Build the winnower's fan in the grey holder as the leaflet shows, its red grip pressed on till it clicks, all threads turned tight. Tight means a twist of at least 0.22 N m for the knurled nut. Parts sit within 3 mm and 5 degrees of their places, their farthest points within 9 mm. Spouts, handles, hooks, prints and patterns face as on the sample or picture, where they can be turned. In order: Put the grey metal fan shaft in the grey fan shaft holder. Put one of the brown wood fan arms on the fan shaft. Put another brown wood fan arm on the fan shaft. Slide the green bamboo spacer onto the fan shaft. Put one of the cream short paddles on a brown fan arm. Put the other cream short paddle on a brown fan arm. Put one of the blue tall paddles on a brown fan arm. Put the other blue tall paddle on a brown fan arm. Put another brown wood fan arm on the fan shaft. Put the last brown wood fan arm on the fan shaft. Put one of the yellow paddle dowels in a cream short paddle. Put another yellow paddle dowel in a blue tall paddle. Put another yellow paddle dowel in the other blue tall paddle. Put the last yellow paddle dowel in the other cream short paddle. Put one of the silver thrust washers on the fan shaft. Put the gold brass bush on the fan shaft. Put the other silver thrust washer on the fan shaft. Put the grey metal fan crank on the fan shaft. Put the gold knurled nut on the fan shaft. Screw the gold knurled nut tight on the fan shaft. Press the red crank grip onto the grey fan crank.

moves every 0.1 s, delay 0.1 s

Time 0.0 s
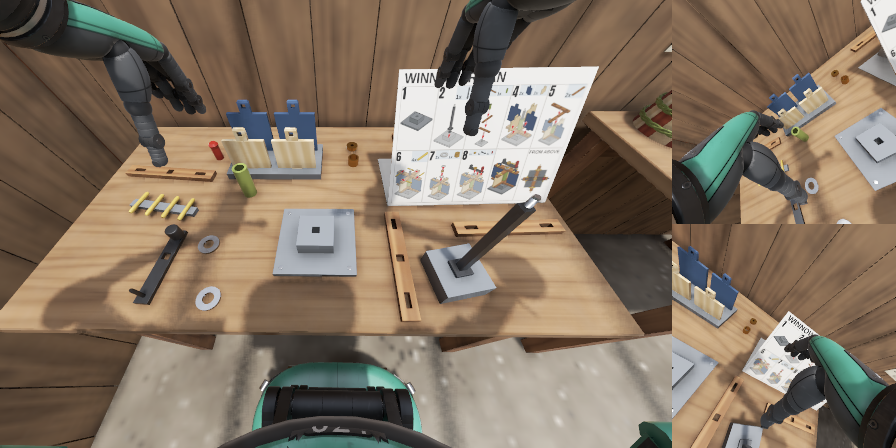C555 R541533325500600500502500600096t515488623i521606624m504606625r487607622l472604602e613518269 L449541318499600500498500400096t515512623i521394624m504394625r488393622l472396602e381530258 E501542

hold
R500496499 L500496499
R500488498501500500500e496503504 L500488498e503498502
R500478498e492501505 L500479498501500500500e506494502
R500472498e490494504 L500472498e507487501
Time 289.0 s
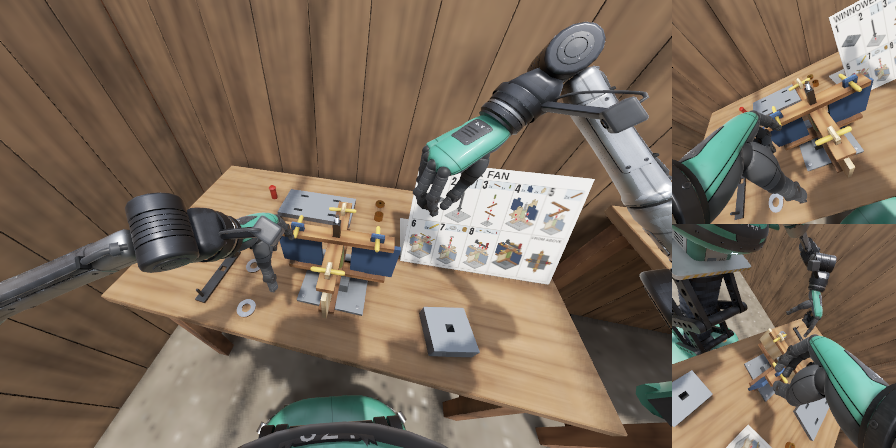C547 R546562322500600500404500472011t515534624i524560625m507560625r490540566l479539560e609558276 L475589310522597498485501401066t515508624i515400625m507456574r490460566l478460559e385560253 E497541

L483521498500507500500t500489496i500512492
L477530497500511500500t500491491i500506492
L474536497500514500500t500496493i500504492
L475541497499516499500t500497495i500504494
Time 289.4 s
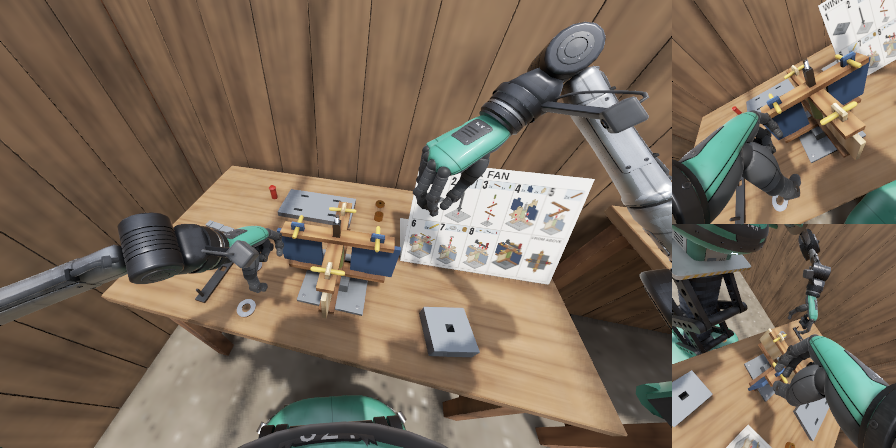C547 R546562322500600500404500472011t515534624i524560625m507560625r490540566l479539560e609558276 L468598309522597495473501404041t515492619i515416617m507456574r490460566l478460559e380555244 E497541

L477543498499517499500t500497496i500501500
L477544499500518500500t500494497i500503500m500500498r500500499l501500499
L475542501500518500500t500498497i500500499m499500500r500500501l501501500
L471539502500517500500t500499500i500502499r500500501
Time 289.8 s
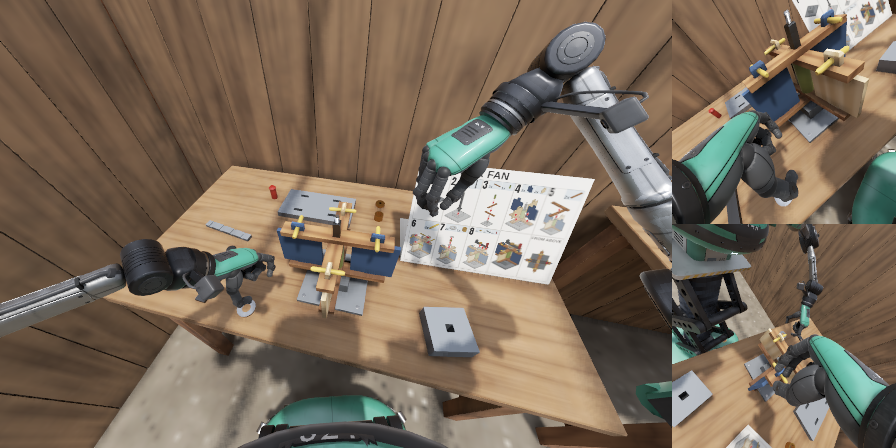C547 R546562322500600500404500472011t515534624i524560625m507560625r490540566l479539560e609558276 L458616308520597489450500413035t515487614i515420614m506456573r490460565l479461559e377551237 E497541

L470537502500516500500t500497500i500504499m500500498r500500498l500500499
L473532500500513500500t500500498i500499499m501500500r500501500l500500501
L479525500500509500500t500499499i500500499r500500499l500499500
L486516500500505500500t500502498i500497499r500500501l500500501
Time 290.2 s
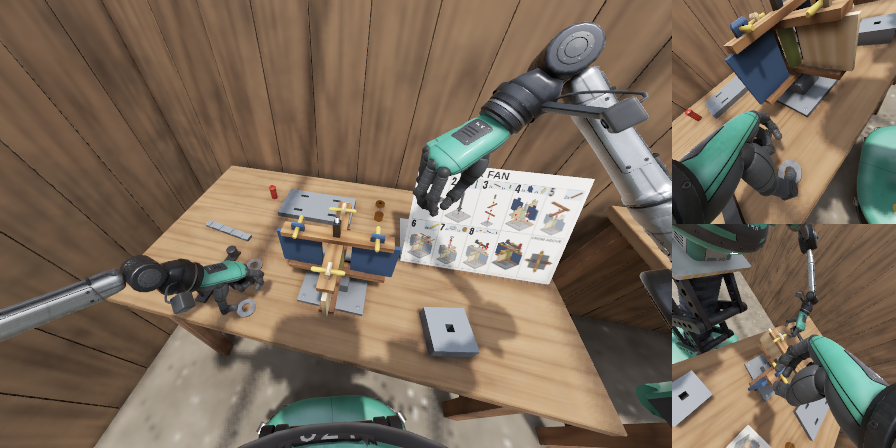C547 R546562322500600500404500472011t515534624i524560625m507560625r490540566l479539560e609558276 L447630309518597484434500424033t515486612i515421612m506456573r490460565l479461559e377552236 E497541

L492510500500503500500
L496505499
hold
hold
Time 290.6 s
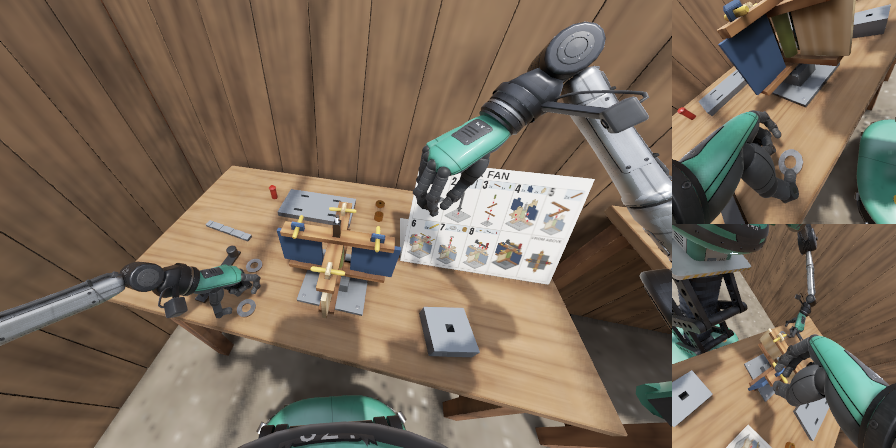C547 R546562322500600500404500472011t515534624i524560625m507560625r490540566l479539560e609558276 L443634309518597484432500427035t515487611i515419612m507456574r490460566l478461560e377554236 E497541

L500500500
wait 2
L500504501
L500508501
L500516501
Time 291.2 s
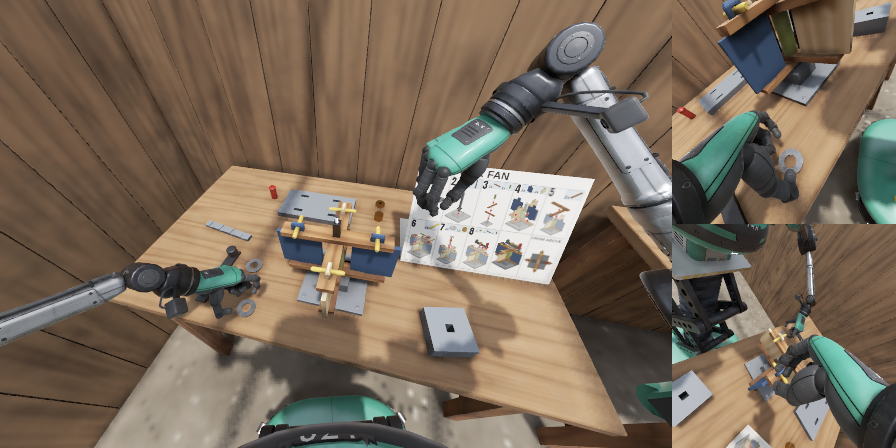C547 R546562322500600500404500472011t515534624i524560625m507560625r490540566l479539560e609558276 L443635309517597484432500427035t515487611i515419612m507456574r490460566l478461560e378554236 E497541

L499521501500499501500
L500521501
L500516500
L500511500
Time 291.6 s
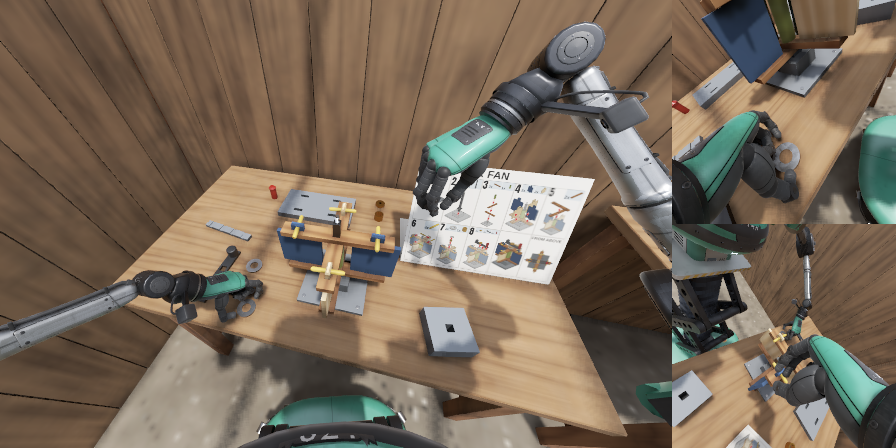C547 R546562322500600500404500472011t515534624i524560625m507560625r490540566l479539560e609558276 L443643310517597484432499426035t515487611i515419612m507456574r490460566l478461560e379558238 E497541

L499508500
hold
hold
hold
L500502500t501495496i501505496
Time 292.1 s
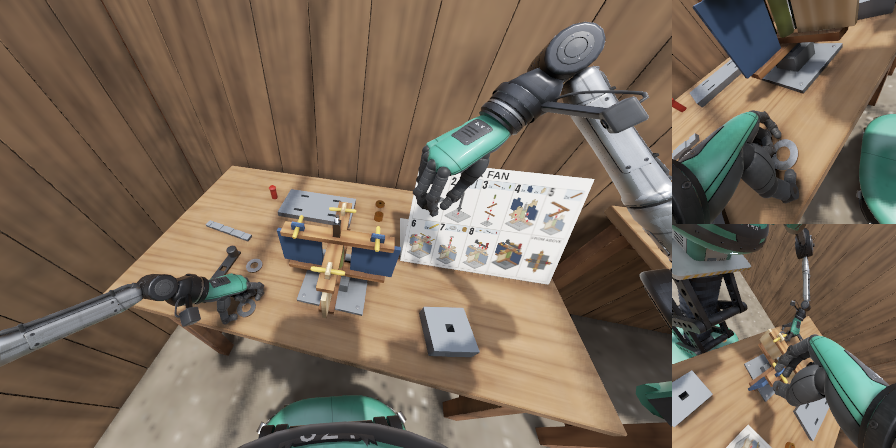C547 R546562322500600500404500472011t515534624i524560625m507560625r490540566l479539560e609558276 L443646310517597484432499426035t515487610i515419612m507456574r490460566l478461560e380560238 E497541

L500503500
L501503500i501504497
L501501499t500495498i500505498
Lt501486496i502514495m500500498r500499498l501500498
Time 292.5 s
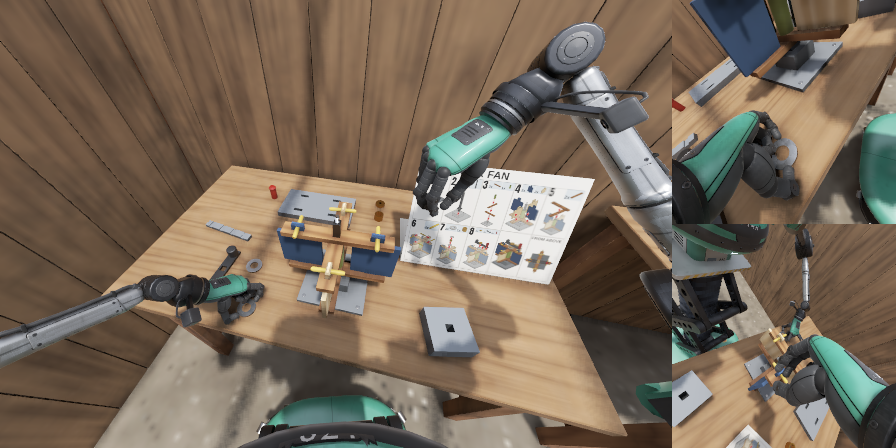C547 R546562322500600500404500472011t515534624i524560625m507560625r490540566l479539560e609558276 L443647310517597484432499426028t516483607i516424608m507456574r490460566l478461560e380560238 E497541

L500501499t500490498i501509497m500500497r500500497
Lt500491498i501509498m500500497r500500497l501500497
Lt500491498m500500497r500500497
Lm500500497r500500497l501500497
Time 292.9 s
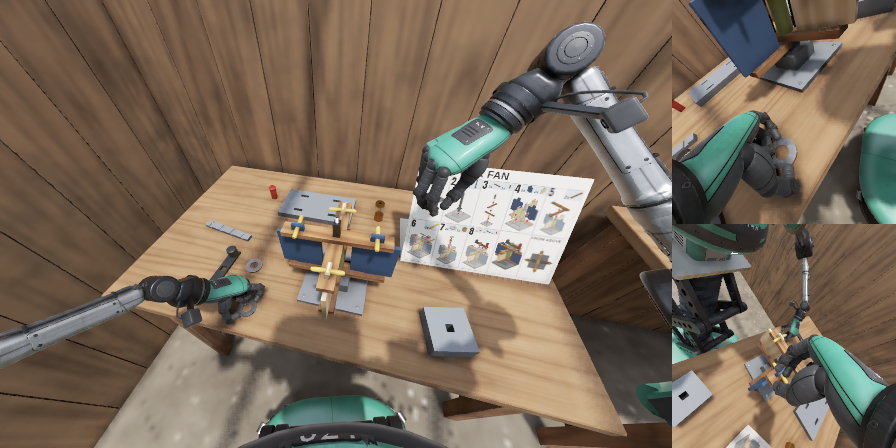C547 R546562322500600500404500472011t515534624i524560625m507560625r490540566l479539560e609558276 L443647310517597484432499426026t517481606i516425607m507456571r490460563l479461557e380560238 E497541

Lm500500497r500500497
L500500500t499493498i501508498m500500497r500500497l500500498
L499496499m500500497r500499497l500500498
L500489500i501507498m500500497l500500498
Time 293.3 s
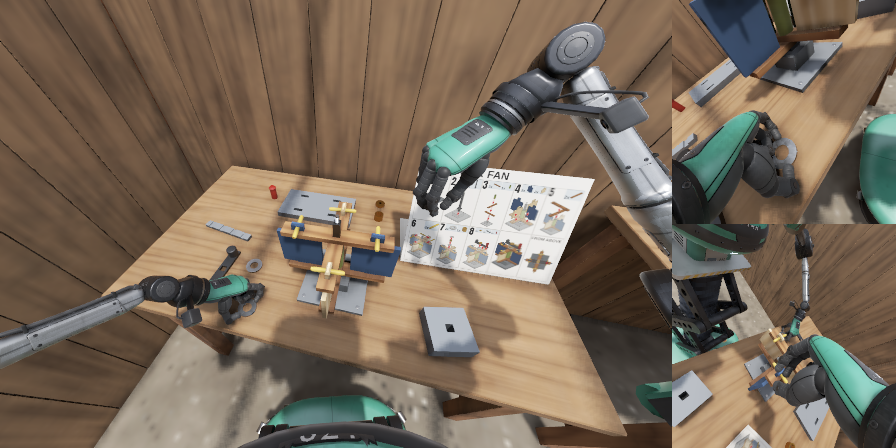C547 R546562322500600500404500472011t515534624i524560625m507560625r490540566l479539560e609558276 L443647310517597484432499426026t517481607i516425607m507456567r490460560l479461554e380560238 E497541

L504477500m500500497r500499498l500499498
L510466500t500494499m500499498
L517457498m500499498r499499499l500499499e493481499
L525452497l500499499
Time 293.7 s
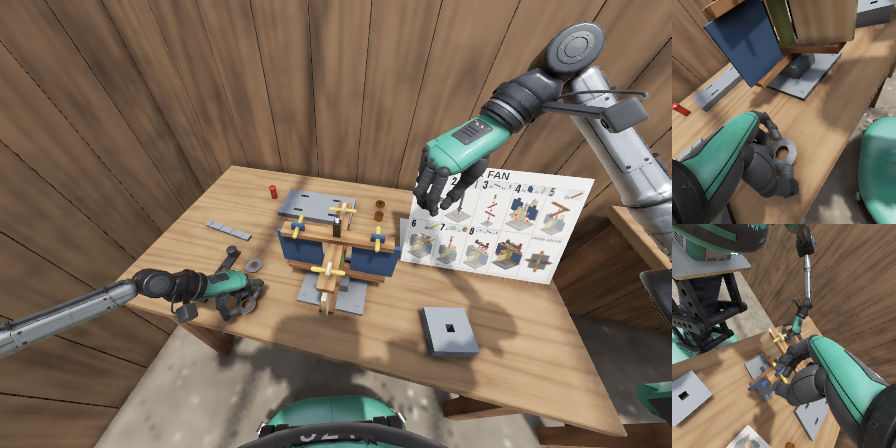C547 R546562322500600500404500472011t515534624i524560625m507560625r490540566l479539560e609558276 L445638309517597484432499426026t516481607i516424608m507456564r490459557l479460552e379557237 E497541

L529450497500499500500i501506498r500499499
L529450497500497499500t500494498r500499499l500499499
L528449496500495499500i501505499r500499499
L528448497500492500500t500495499
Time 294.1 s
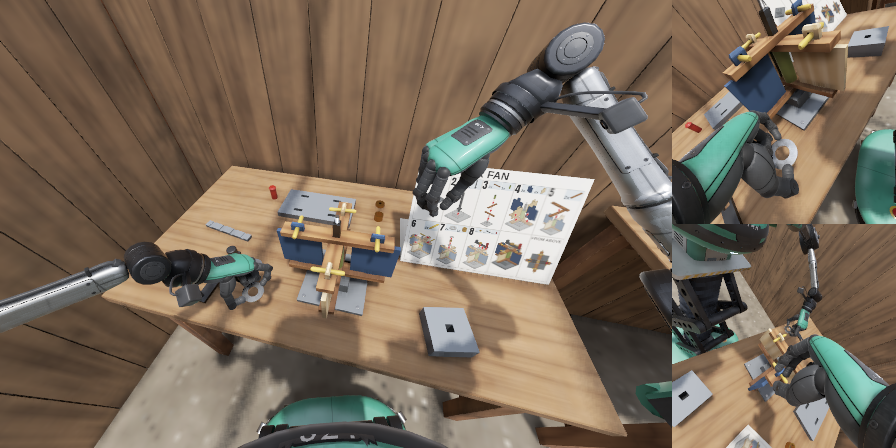C547 R546562322500600500404500472011t515534624i524560625m507560625r490540566l479539560e609558276 L456619308517597484434500425026t516481607i516425607m507455563r490458556l478459551e377551238 E497541

L527448499499490500500
L527449502499489500500
L528451508500488499500
L530453513500487499500t500496499i500504499
